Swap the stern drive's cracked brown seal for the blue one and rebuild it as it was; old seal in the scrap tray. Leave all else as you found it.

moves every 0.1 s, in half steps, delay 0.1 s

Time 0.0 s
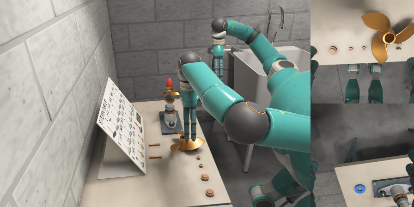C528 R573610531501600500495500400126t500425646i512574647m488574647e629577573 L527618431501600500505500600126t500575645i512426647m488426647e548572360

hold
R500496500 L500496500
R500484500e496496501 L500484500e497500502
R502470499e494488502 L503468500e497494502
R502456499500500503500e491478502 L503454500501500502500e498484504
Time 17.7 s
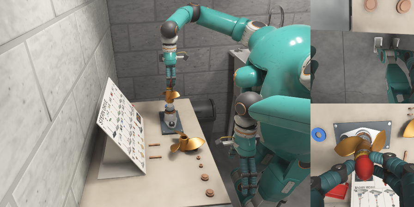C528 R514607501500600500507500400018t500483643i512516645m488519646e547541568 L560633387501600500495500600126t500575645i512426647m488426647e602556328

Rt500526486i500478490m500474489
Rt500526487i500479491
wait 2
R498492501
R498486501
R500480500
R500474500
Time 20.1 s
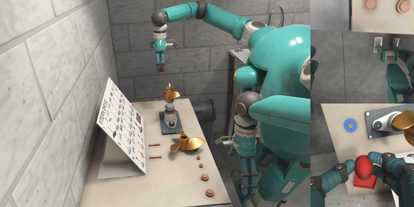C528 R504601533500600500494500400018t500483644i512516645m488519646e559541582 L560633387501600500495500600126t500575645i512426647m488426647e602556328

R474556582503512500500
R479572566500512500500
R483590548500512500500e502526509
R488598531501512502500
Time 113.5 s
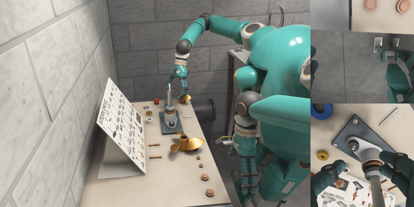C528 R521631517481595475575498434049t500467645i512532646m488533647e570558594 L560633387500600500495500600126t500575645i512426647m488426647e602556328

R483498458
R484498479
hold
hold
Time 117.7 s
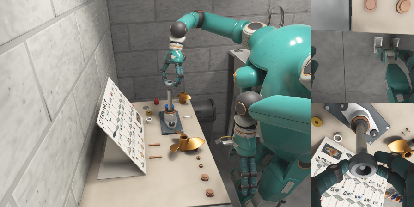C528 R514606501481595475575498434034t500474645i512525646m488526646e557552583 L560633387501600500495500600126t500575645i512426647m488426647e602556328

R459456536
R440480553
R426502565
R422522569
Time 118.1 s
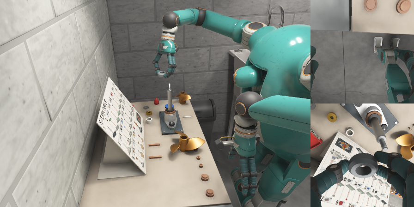C528 R504598510482595475575497434034t500474645i512525646m488526646e559550584 L560633387501600500495500600126t500575645i512426647m488426647e602556328

R426536565
R440560553e494524499
R454582539e493530498
R474596522e490538497
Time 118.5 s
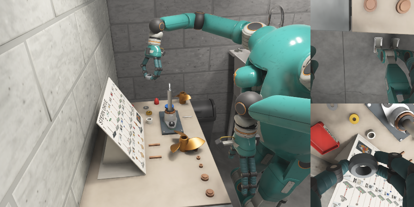C528 R491606521482595475575497434034t500474645i512525646m488526646e558554584 L560633387501600500495500600126t500575645i512426647m488426647e602556328

R489602508e494542499
R497604502e494542499
R498590501
R502578499
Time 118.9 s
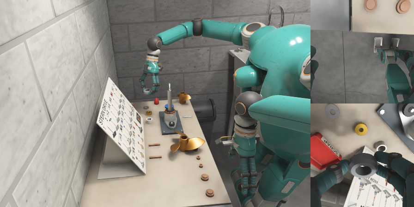C528 R487627524482595475575497434034t500474645i512525646m488526646e557563584 L560633387501600500495500600126t500575645i512426647m488426647e602556328

R499552498
R500526500
hold
hold
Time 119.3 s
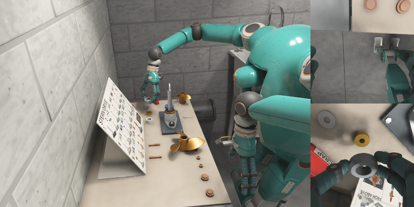C528 R487640524482595475575497434034t500474645i512525646m488526646e556569583 L560633387501600500495500600126t500575645i512426647m488426647e602556328

hold
R500514500
R500530500
R502546499
R500548500
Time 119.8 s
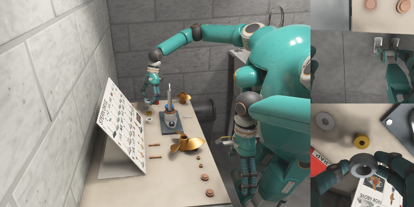C528 R487643524482595475575497434034t500474645i512525646m488526646e556570583 L560633387501600500495500600126t500575645i512426647m488426647e602556328

R500544500
R500536500
R500528500
R500520500
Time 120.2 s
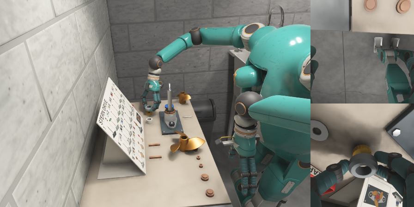C528 R487651524482595475575497434034t500474645i512525646m488526646e555575582 L560633387501600500495500600126t500575645i512426647m488426647e602556328

R500512500
hold
hold
hold
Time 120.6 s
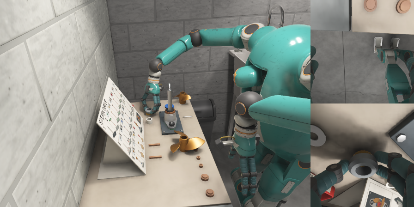C528 R487655524481595475575497434034t500474645i512525646m488526646e555577581 L560633387501600500495500600126t500575645i512426647m488426647e602556328

Rt500507498i500495499m500494499
R500498500t500499500i500499500m500499500
Rt500498500i500502500m500501500
Rt500498500i500503500m500503500
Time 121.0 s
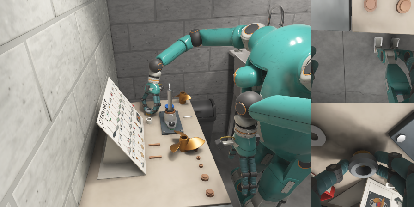C528 R487655524482595475575497434036t500473645i512525646m488526647e555577581 L560633387501600500495500600126t500575645i512426647m488426647e602556328

Rt500497500i500504500m500504500
Rt500493500i500508500m500508500
Rt500491500i500509500m500508500
hold
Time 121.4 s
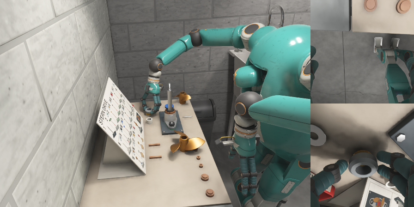C528 R487655524481595475575497434044t500469645i512530647m488531647e555576581 L560633387501600500495500600126t500575645i512426647m488426647e602556328

hold
hold
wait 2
R500498500
hold
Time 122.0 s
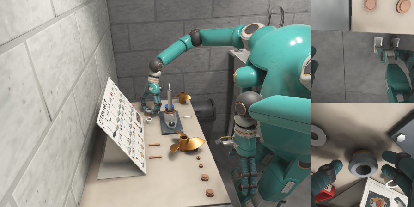C528 R487655524482595475575497434057t500462645i512536646m488536647e555576581 L560633387501600500495500600126t500575645i512426647m488426647e602556328

R500490500
R500474500
R504450499e504468509
R512428499496496501500e512456516
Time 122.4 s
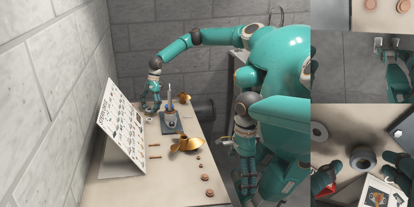C528 R487652524481595475575497434057t500462645i512536646m488536647e555575582 L560633387501600500495500600126t500575645i512426647m488426647e602556328

R532422499490488503500
R562434499480478507500
R587456492470470510500
R598474484464464509500
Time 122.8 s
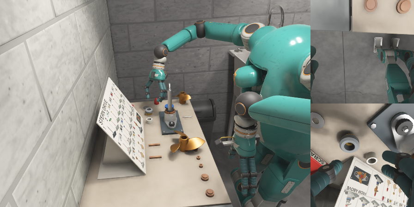C528 R494637523481592466581495441057t500462645i512537646m488536647e562567589 L560633387501600500495500600126t500575645i512426647m488426647e602556328

R589490468463462508500
R570504450462462506500
R542514443467468502500
R516518451474476499500
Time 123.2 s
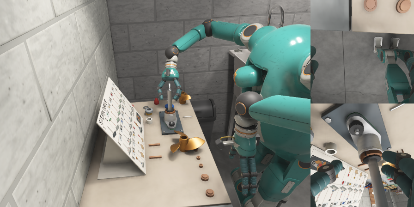C528 R514634515491577436594486470057t500462645i512537646m488536647e575567597 L560633387501600500495500600126t500575645i512426647m488426647e602556328

R500514467484484499500e482532489
hold
R500502497
hold
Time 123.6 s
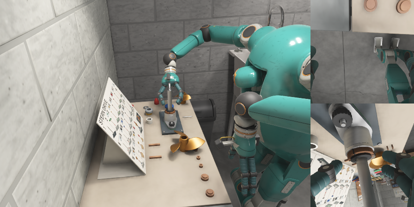C528 R515636509497570429597484480057t500462645i512537646m488536647e572574596 L560633387501600500495500600126t500575645i512426647m488426647e602556328

hold
hold
R496512491
R493522480
R494524475
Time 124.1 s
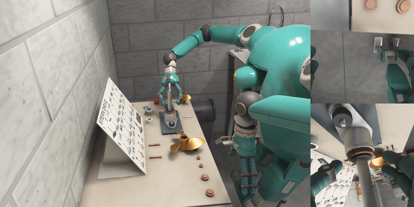C528 R515637508497570429597484480057t500462645i512537646m488536647e572575595 L560633387501600500495500600126t500575645i512426647m488426647e602556328

R492516473
R494510472
R495506476
R498502487
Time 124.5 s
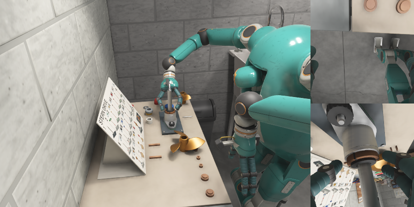C528 R513641502497570429597484480057t500462645i512537646m488536647e568579592 L560633387501600500495500600126t500575645i512426647m488426647e602556328

hold
hold
hold
Rt500508500i500492500m500491500
Rt500512500i500488500m500488500
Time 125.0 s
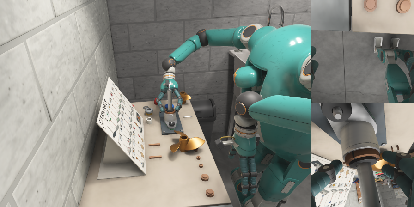C528 R513641501497570429597484480057t500462645i512536646m488536647e567579591 L560633387501600500495500600126t500575645i512426647m488426647e602556328

Rt500512500i500488500m500488500
Rt500502500i500499500m500499500
Rt500510497i500491498m500493498
Rt500517495i500485497m500489497
